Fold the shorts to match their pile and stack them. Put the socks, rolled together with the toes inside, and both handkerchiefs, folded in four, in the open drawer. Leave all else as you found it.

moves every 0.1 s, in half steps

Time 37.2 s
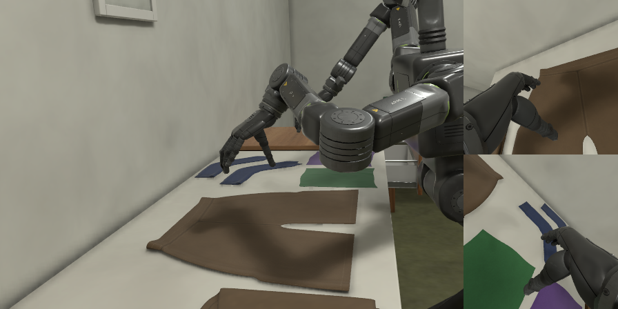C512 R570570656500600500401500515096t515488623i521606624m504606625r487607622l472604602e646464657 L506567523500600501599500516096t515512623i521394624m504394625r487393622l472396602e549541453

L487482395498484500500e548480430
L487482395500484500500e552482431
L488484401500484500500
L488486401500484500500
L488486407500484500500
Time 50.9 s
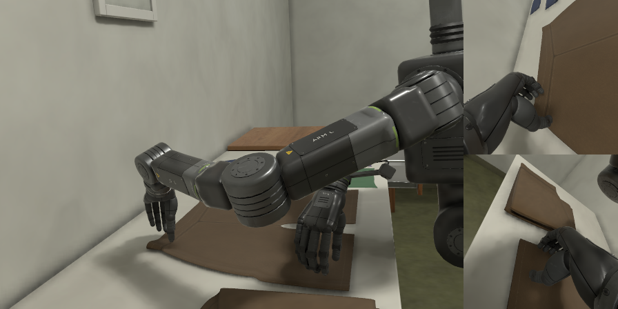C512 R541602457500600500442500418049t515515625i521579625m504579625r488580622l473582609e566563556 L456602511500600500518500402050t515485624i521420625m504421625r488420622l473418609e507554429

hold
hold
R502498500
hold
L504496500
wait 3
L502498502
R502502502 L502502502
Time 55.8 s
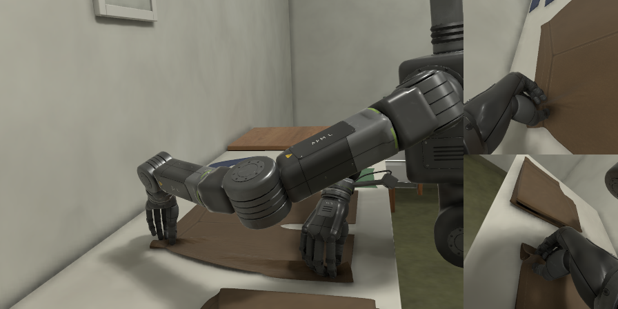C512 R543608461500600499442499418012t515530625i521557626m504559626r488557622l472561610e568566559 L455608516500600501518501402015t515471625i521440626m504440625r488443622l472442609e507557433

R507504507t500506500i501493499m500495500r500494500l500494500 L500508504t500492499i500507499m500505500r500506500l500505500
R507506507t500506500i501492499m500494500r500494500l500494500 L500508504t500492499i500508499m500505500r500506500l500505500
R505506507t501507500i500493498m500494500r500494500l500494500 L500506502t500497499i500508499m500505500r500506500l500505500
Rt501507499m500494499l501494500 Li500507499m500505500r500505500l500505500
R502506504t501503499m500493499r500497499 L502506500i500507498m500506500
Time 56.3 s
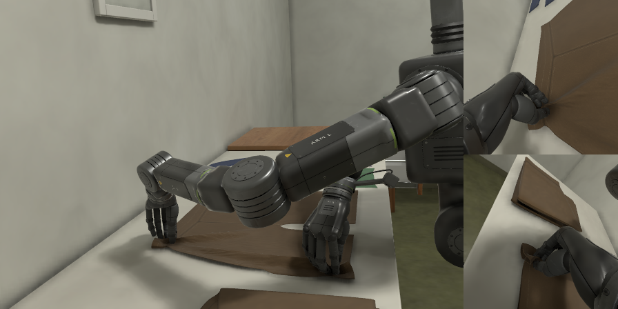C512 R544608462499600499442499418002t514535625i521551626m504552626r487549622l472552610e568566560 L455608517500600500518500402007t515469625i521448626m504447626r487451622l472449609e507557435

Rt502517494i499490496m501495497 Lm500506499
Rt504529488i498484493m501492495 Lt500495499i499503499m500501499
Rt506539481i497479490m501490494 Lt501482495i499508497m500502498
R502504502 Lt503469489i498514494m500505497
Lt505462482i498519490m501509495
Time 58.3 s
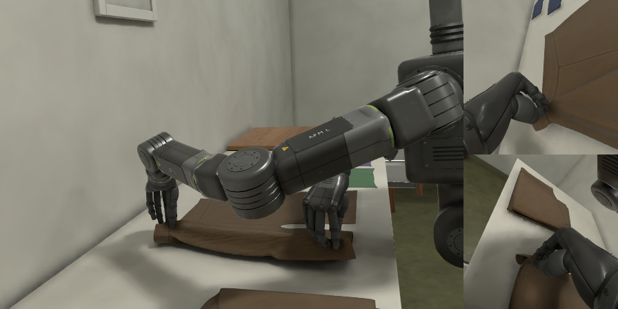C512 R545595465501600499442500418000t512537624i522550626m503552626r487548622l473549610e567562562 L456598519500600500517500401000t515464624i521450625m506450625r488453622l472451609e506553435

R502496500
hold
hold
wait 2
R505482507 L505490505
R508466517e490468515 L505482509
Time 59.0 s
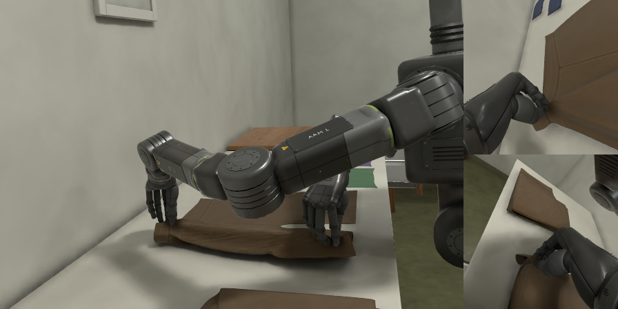C512 R545593466501600499442500418000t512537624i522550626m503552626r487548622l473549610e566562562 L456596519500600500517500401000t515464624i521450625m506450625r488453622l472451609e505553435

R509456523e485446524 L506478513
R509454525e485438526 L506478513
R509454525500500502500e491452523 L508476515
R510454529e497466523 L508476515
R512454533 L508476519
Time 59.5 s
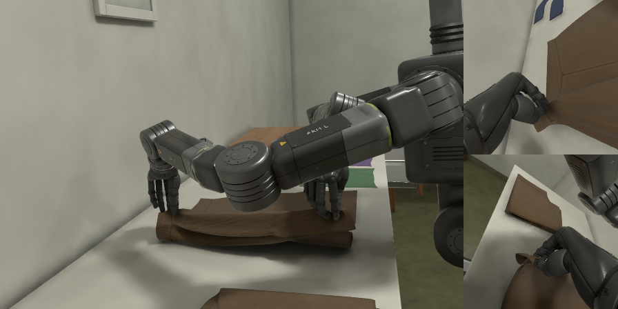C512 R547581473500600500442499418000t512537624i522550626m503552626r487548622l473549610e564550570 L457591523500600500517500401000t515464624i521450625m506450625r488453622l472451609e505551437

R514454535 L509476521
R515458538 L509476523
R515460542 L509474523
R516460548498500500500 L509474527498498500500
R519460552494500501500 L512476529
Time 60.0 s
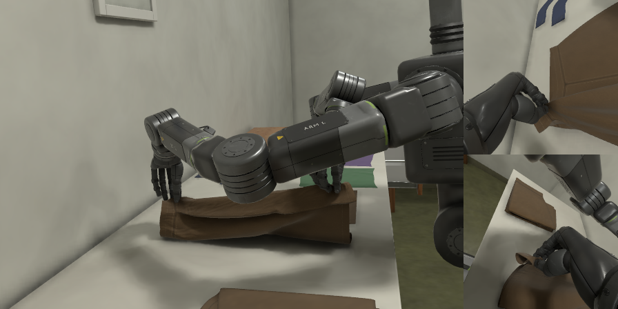C512 R550571484499600498442498418000t512538624i522550626m503552626r487548622l473549610e566544579 L459585530500600499517499402000t515464624i521450625m506450625r488453622l472451609e503548442

R521462558494500503500t507536482 L512476533498500500500
R522464564494500503500 L512476535496500502500
R522468568494500503500 L515478538
R525474569492500501500 L515482538
R525480569492500501500 L515488538498500500500
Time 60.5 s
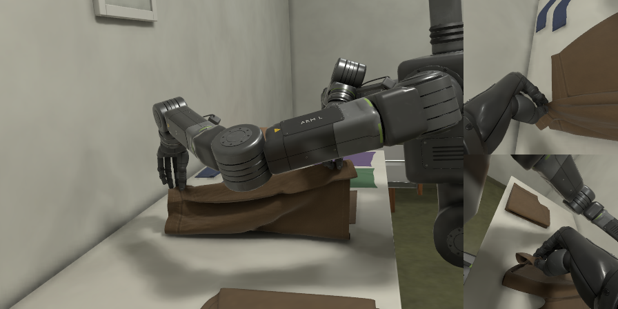C512 R556563501497600492442491419000t512538624i522550626m503552626r487548622l473549610e578544596 L462581539499600497518498402000t515464624i521450625m506450625r488453622l472451609e503545450

R525484569494500501500 L515488540496500500500
R525488571494500501500 L515488540
R525490575494500503500 L515492540498500502500
R526492577494500503500 L515494542498500502500
R527494575494500501500 L515494542496500502500e505484542
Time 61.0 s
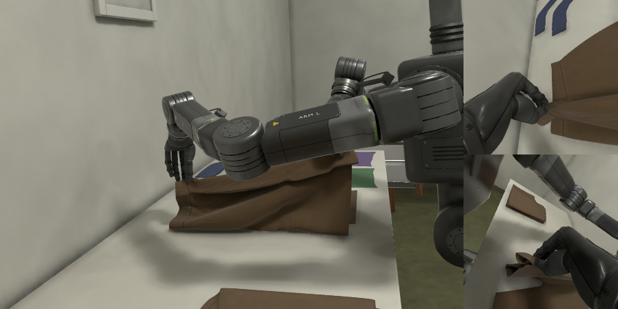C512 R561560520495599486442486420000t512538624i522550626m503552626r487548622l473549610e599546613 L465579550498600495518495402000t515464624i521450625m506450625r488453622l472451609e503543460

R525498575492500501500 L515496542
R525502573492500503500 L515498540498500500500
R525508571494500503500 L515504538498500500500
R525514571494500501500 L515506538498500502500
R523518570494500501500 L513510539498500502500
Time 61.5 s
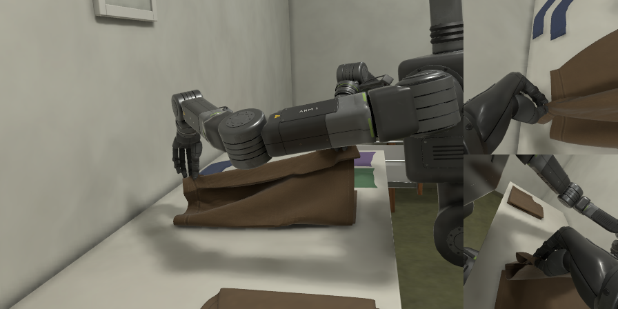C512 R568562540493598479443479421000t512539624i522550626m503552626r487548622l473549610e630548622 L469580561497600492518493402000t515464624i521450625m506450625r488453622l472451609e505541470

R522522568494500501500 L513512537
R520524564494500501500 L512514533498500500500
R520526560494500501500 L512514531496500500500
R519528556494500503500 L510516531
R519532556494500503500 L510518529498500502500
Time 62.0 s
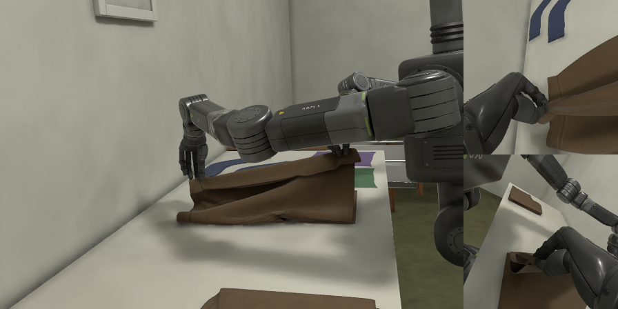C512 R573570556491596473443473422000t512539624i522550626m503552626r487548622l473549610e655544622 L471585570497599490518490402000t515464624i521450625m506450625r488453622l472451609e509541481

R519536552494500501500 L509520527
R516538548496500500500 L509520525498500502500
R515538542496500502500 L509522523
R513538539494500503500 L506522519498500500500
R512538533494500501500 L506522515498500500500
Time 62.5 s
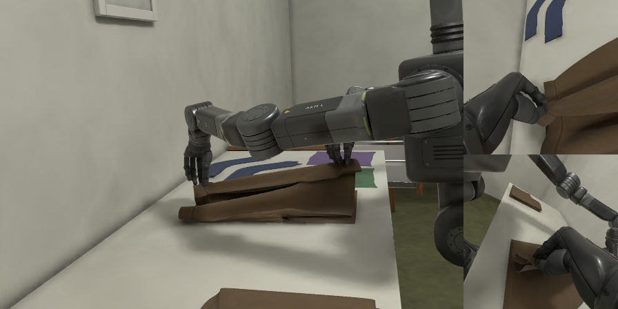C512 R576580568490594468443468424000t512539624i522550626m503552626r487548622l473549610e667539619 L473591577496599487518488402000t515464624i521450625m506450625r488453622l472451609e514541490

R512540529496500500500 L506522515e518494530
R511538525496500502500 L506522513498500502500e518492528
R509538523496500502500 L503520512e520494530
R508538519496500500500 L505520509
R508534515496500500500 L503518508498500500500
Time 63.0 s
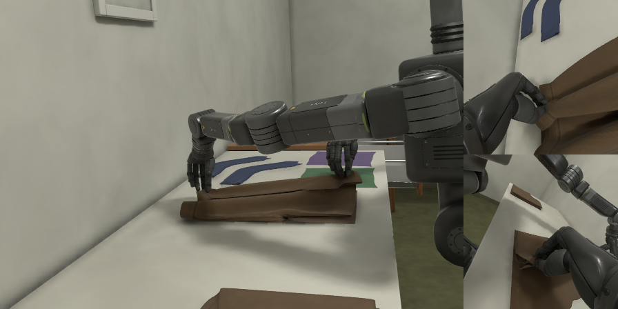C512 R579591575489592463444464426000t512539624i522550626m503552626r487548622l473549610e670539618 L475597581495599486518487402000t515464624i521450625m506450625r488453622l472451609e519540497

R505520509 L502512502
hold
hold
hold
hold
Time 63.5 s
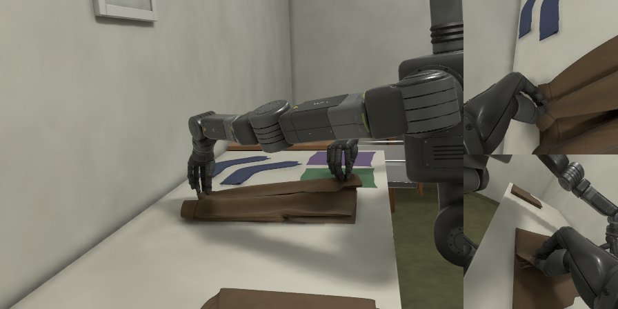C512 R579593576488592463444463426000t512539624i522550626m503552626r487548622l473549610e670540618 L475599581496599485518486403000t515464624i521450625m506450625r488453622l472451609e521540500

R502508500 L502500498504500500500
R502516504 L502504500
R502520504 L502508498506500499500
R502520504 L504508500506500499500
R502520504 L502508498506500499500
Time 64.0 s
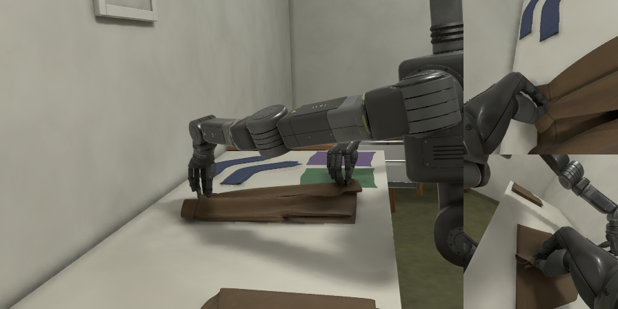C512 R579598577488592463444463426000t512539624i522550626m503552626r487548622l473549610e669541618 L475601582496599489518490402000t515464624i521450625m506450625r488453622l472451609e520543497

R502520504 L502506500506500497500
R505520505 L502506500
R504518503 L504508498504500500500e496504497
R502510502 L504504498e495500493
L500500496502500500500e498498498
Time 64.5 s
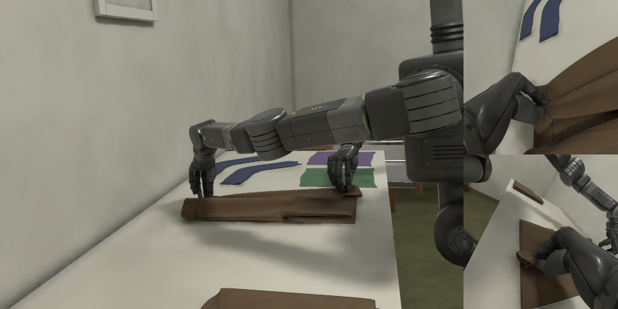C512 R580602579488592463444463426000t512539624i522550626m503552626r487548622l473549610e669543618 L476603582497600492518493402000t515464624i521450625m506450625r488453622l472451609e519544496

hold
hold
L501496496
hold
hold
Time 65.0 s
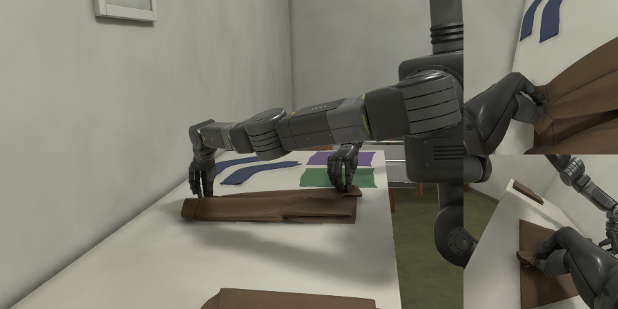C512 R579602579488592463444463426000t512539624i522550626m503552626r487548622l473549610e669543618 L476603582497600493518493402000t515464624i521450625m506450625r488453622l472451609e519544496

R502498500t506525489i498488495m502495496r500505501l498505501 L502498500t503475489i499512494m499503498r499494501l499495501
R502498502t504502497i499507499m501510499r499518502l497516501 L502496500502500500500t501496497i500493500m498488500r499483502l498485502
R503498506t503483500i499519501m501517500r499525500l498522501 L502496502t500514500i500478500m498479501r499476500l500474500
R503496506t503478501i499522500m500520500r500521499l501522499 L502496500502500498500t499519501i500477500m499483500r500479499
R505496505t502478501i499519499m500515499r501512498l502513499 L504496503504500498500t499521502i498480499m499485500r501487499l502488499
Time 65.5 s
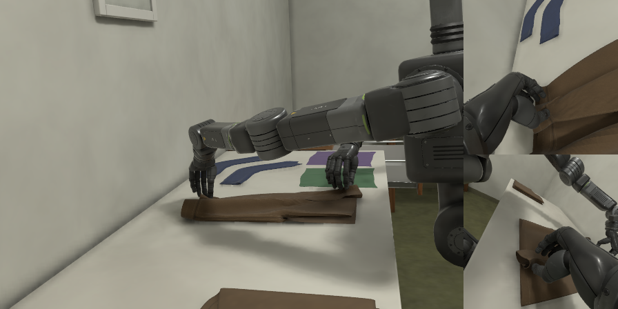C512 R580602580488592463444463426024t515528624i521565626m504568626r486570622l471570611e669543618 L476603583498600494518494402025t515472624i522433626m504433625r486431623l471429610e519544496

R505496505t500490500i499510499m500507499r501505499l502507498 L504496501t500509501i499492500m500493500r501494499l501494499
R503496508t500498500i500503499 L504498501504500500500t500502500
R503496508 L504496501
R503496510m500499500 L504496503504502500500i500501500
R505496509 L504496503
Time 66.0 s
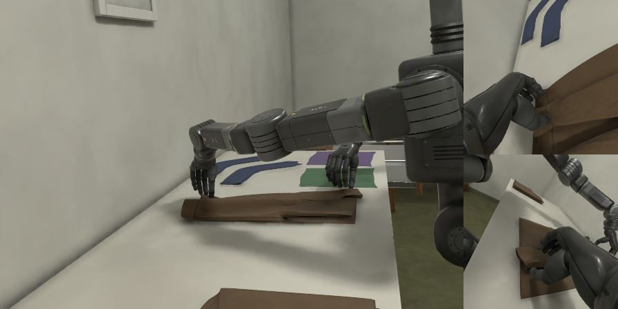C512 R581602583488592463444463426040t515519624i521574625m504575625r487575621l472577609e670542618 L477602585499600497517497401040t515481624i521425626m504426625r487425622l472423609e519544496

R505496507500498500500 L504498503504500498500
R505496505
R503496506 L502496502
R503496508 L502496502502500500500
R503496506 L504496501504500500500
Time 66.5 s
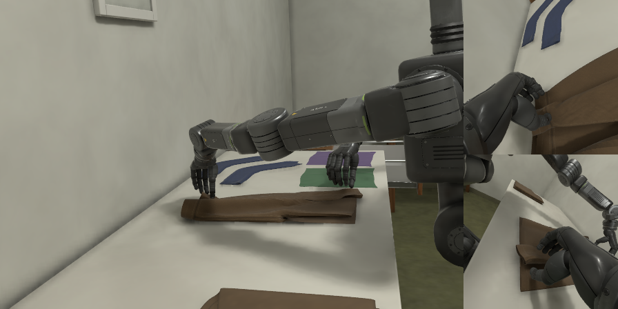C512 R582601585489592463444463426040t515519624i521574625m504574625r487575621l472577609e670541618 L477602586500600499517499402040t515481624i521426625m504426625r487425622l472423609e520544497

R502496504 L504498500
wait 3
R500498498
hold
L501496496e496494497
L501496494e496494497
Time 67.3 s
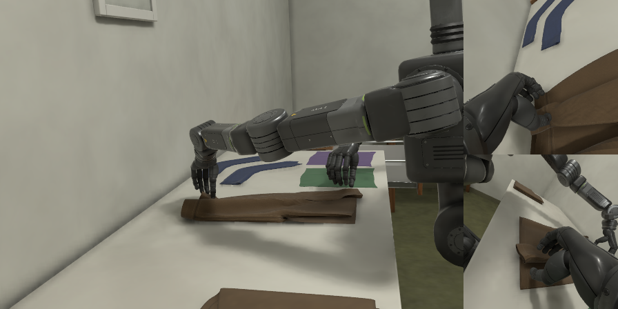C512 R582601586489592463445463425040t515519624i521574625m504574625r487575621l472577609e670541618 L478602586500600500517500401040t515481624i521426625m504426625r487425622l472423609e519544496

Le498496498
hold
hold
hold
R500476498504500500500t500498500i500503500m500503500r500503500l500503500 L501476492502498500500t500502500i500498500m500497500r500497500l500498500
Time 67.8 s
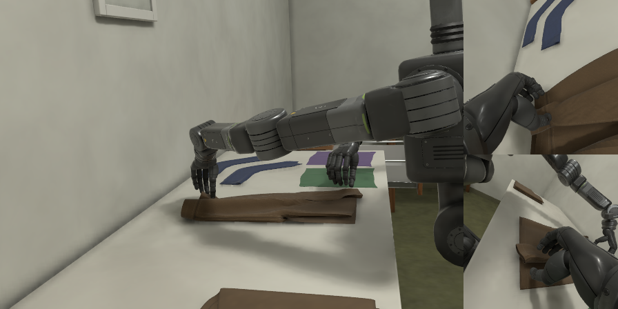C512 R582601586489592463445463425040t515519624i521574625m504574625r487575621l472577609e670541618 L477602586500600500517500402040t515481624i521426625m504426625r487425622l472423609e519544496

R498452498508500499500t500492500i500509500m500509500r500508500l501505500 L502454486502496500500t500508500i500492500m500492500r500492500l500492500
R492440499512498497500t500486500i500514500m500514500r500513500l501511501 L501442478500494500500t500513500i500487500m500487500r500487500l500487500
R488448498512498497500t500483500i500517500m500517500r500516500l500516498 L505442473500494500500t500513500i500487500m500488500r500488500
R479466496514496496500t500482500i500517500m500518500r500515500l499517495e485500508 L506450469500490500500i500492500
R471484492518496496500t500483499i500517499m500518500r500518500l500511495e471518510 L507456463500486500500l501498499
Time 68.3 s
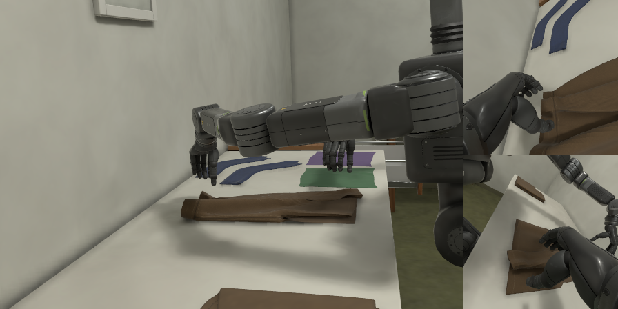C512 R578590586492596473445473421083t515498625i521596625m504596625r487595622l472596607e669538619 L478588580500600500524500403069t515495624i521411626m504411625r487411622l472411609e511539484

R451492480520494496500t500487498i500512499m500513500l500508496 L508462453500482500500
R432498468521494493500r500509500l499507497 L509462442500480500500e470472433
R412498460523494493500l499506497 L512466434500480498500e473474427
R402498454524494495500l499505498 L513468428500478498500e478476422
R402500454524494495500t500499500 L516474421500478498500
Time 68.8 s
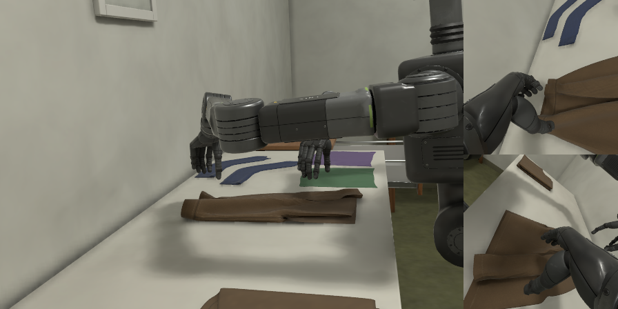C512 R557590578498600493449493414096t515488623i521606624m504606625r487607622l472604603e646552621 L481580564500600500542501409070t515496624i521411626m504411625r487411622l473411609e503533465

R408500459524494495500 L518474419500478500500
R428502471522494495500 L522480421500478500500
R446504485520494496500 L523482425500478498500
R461510495514496496500 L525486426500476498500
R470514502508498499500 L528488430500478500500
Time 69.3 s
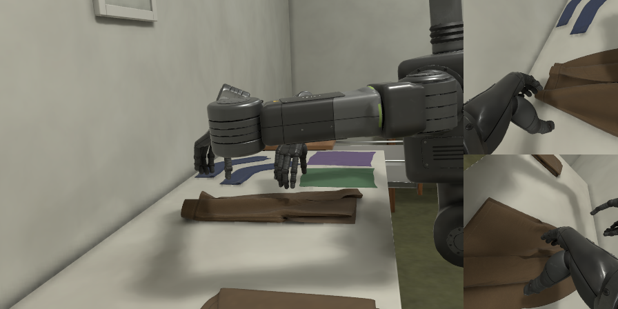C512 R541592574503600509453509412096t515487623i521606624m504606625r487607622l472603603e620556618 L487576544500600501560501420070t515496624i521411626m504411625r487411622l473411609e501531446

R476520503506498499500 L530490432498478500500
R480524500504498500500 L530490436498480498500e504488449
R484526500504498500500 L531492438500482498500e505488455
R488526501504498500500 L531494442500484500500
R494524501504500500500 L530498448498484500500
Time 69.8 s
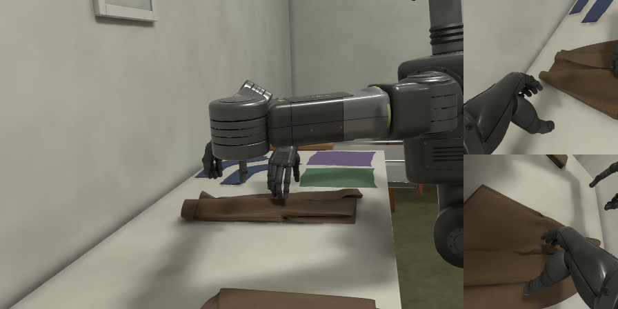C512 R536599575504599513455513412096t515487623i521606624m504606625r487607622l472603603e615558616 L494574527499600501573501432070t515496624i521411626m504411625r487411622l473411609e502529432

R496520499504500500500 L525496455498486498500
R500512498 L517498472
L507498489500498500500
hold
hold
hold
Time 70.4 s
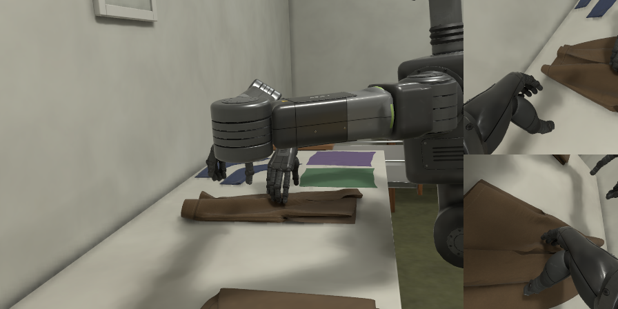C512 R536601575505599514455515412096t515487623i521606624m504606625r487607622l472603603e614559615 L497574523500600501576501436070t515496624i521411626m504411625r487411622l473411609e503529428

R502498500
L502498502
hold
hold
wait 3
R502508502
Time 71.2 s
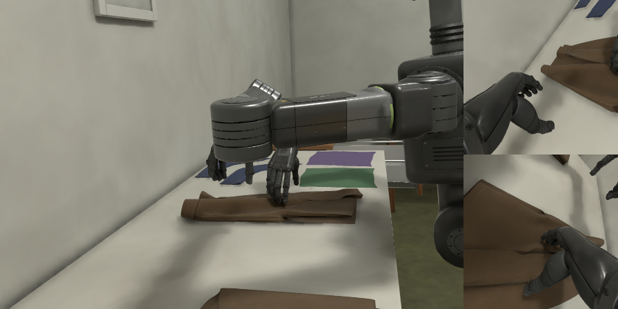C512 R536601575505599514455515412096t515487623i521606624m504606625r487607622l472603603e614559615 L497574523500600501576501435070t515496624i521411626m504411625r487411622l473411609e503529428

R503516506
R505518509
R505510511
R504504516
R504500520500498502500
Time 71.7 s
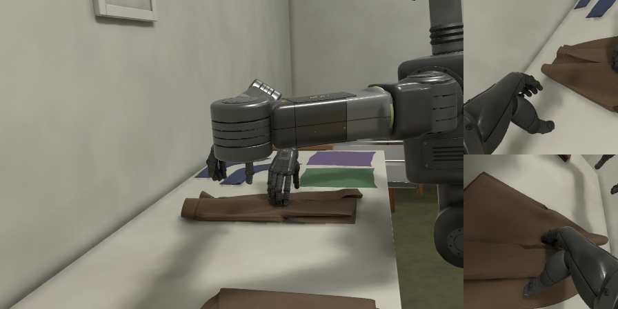C512 R537605578504599514455515412096t515487623i521606624m504606625r487607622l472603603e616560615 L497574523500600501576501435070t515496624i521411626m504411625r487411622l473411609e503529428

R505498526
R506498530500500500500
R508498533
R508498535
R508498535
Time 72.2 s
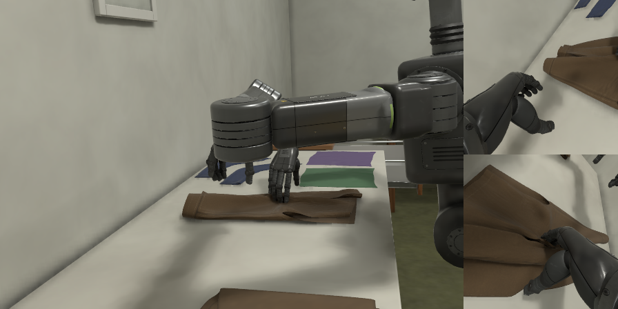C512 R538605586504599514455514412096t515487623i521606624m504607625r487607622l472603603e619559617 L497574523500600501576501435070t515496624i521411626m504411625r487411622l473411609e503529428

R506498535
R506500533
R506498532e509488505
R508498529m500499500
R507496527r500499500
